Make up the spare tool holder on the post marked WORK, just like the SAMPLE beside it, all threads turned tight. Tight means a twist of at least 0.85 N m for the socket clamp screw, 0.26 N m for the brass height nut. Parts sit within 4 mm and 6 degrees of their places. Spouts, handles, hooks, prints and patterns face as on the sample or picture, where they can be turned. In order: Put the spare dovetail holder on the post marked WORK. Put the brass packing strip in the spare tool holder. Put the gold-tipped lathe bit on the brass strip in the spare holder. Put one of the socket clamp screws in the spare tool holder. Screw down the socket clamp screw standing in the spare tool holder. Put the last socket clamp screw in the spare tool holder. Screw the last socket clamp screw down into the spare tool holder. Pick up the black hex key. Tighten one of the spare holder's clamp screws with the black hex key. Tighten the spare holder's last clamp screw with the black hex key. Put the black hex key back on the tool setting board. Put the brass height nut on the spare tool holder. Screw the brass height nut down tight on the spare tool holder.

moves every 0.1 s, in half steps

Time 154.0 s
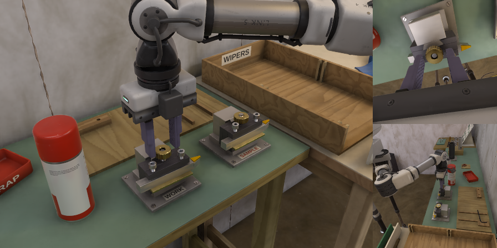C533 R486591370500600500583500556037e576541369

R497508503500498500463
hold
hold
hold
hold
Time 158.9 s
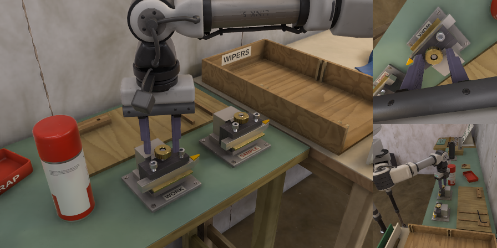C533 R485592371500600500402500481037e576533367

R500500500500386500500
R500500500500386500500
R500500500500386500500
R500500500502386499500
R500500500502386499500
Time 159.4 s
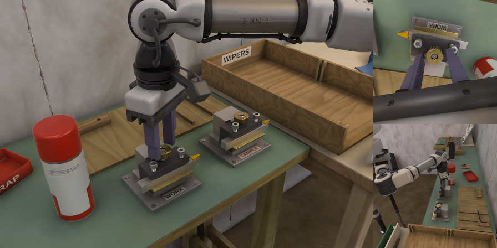C533 R485592371500600500461500408037e576540369

R500500500502386499500
R500500500500386500500
R500500500500386500500e495526504
R500502500499386498500
R500500500502386499500
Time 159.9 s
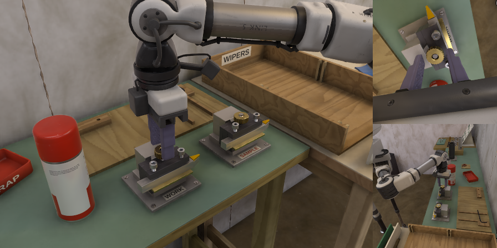C533 R485592371500600500555500416037e575545370

R500500500500386500500
R500500500500386500500
R498500501500386500500e499484498
R500500500502386499500
R502502499502386499500
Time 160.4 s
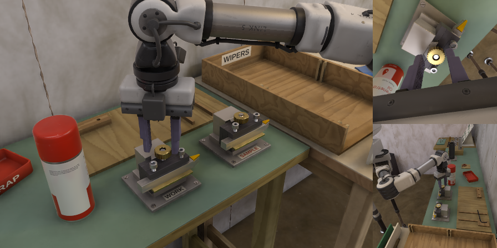C533 R485592371500600500600500499037e575545370

R501506497500394500463
R500504500500430500500
R498500501500470500500
hold
R498500501
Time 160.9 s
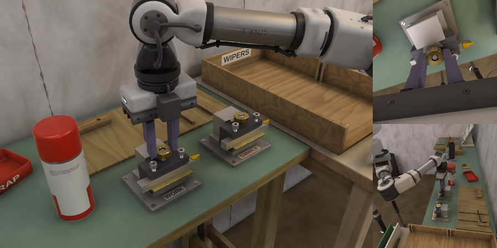C533 R485592371500600500587500549028e575548370

hold
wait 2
R498500501500516500500
R498500501500536500500
R498500501500568500500
R498500501500596500500
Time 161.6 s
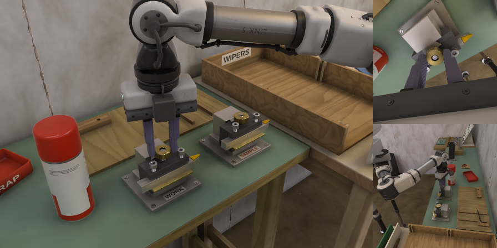C533 R485592371500600500598500519028e575547370

R498500501500612500500
R498500501500616500500
R498500501500616500500
R498500501500616500500
R498500501500616500500
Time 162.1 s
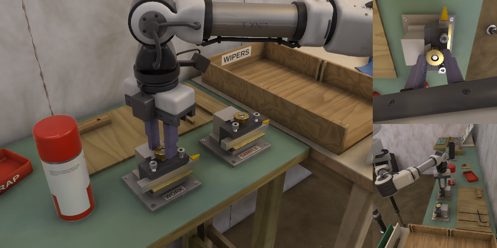C533 R486592371500600500571500430028e576541369

R498500501498616501500
R498500501499616503500
R498500501501616502500
R498500501500616500500
R498500501500614500500e499480496
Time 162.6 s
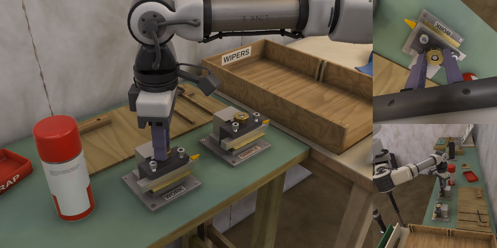C533 R486592371501600500482500402028e576535368

R498500501501614502500
R498500501501614502500
R498500501501616502500
R498500501498616501500
R498500501499614503500
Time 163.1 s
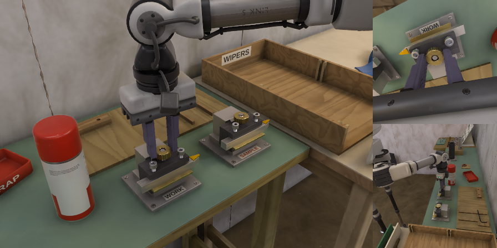C533 R486593371501600500408501460028e575529366

R498500501501614502500
R498500501501614502500e501494497
R498500501501614502500e503506501
R498500501499614503500
R498500501501614502500e503504501
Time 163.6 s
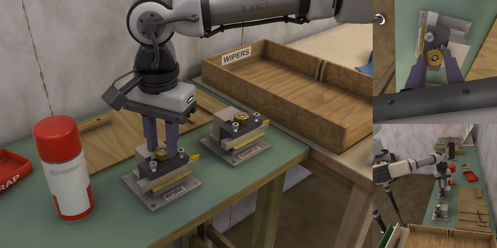C533 R486593371501600499416501554028e575525365

R498500501501614502500e503506501
R498500501501606502510
R498500501501570502509
hold
hold
